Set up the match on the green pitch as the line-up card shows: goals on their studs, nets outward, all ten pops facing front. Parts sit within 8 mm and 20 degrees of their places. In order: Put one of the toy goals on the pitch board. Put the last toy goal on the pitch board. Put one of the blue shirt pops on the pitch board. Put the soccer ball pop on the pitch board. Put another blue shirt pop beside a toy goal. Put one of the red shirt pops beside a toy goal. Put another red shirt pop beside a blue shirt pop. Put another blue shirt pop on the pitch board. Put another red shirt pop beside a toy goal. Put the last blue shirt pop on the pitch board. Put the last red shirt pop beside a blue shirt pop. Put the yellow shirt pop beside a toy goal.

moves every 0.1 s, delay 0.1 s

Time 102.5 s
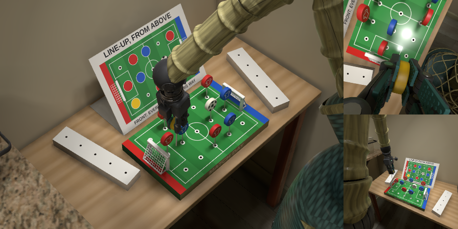C549 R508799496510599513575501434014e569645469

R509547497499506499500e465521505
R502543498500505500500e464523504
R501532499
R501521499500501500500
R501510500
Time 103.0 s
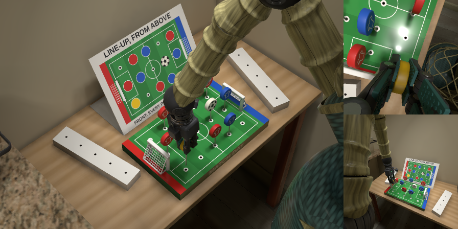C549 R512820495512599511569500428014e554655470

R500503500
hold
hold
R500502500
R500505501
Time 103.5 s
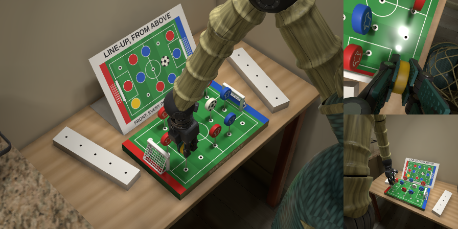C549 R512823495512599511569500428014e551657471

R500509501
R500512500
R500514500
R500514500
R500510500
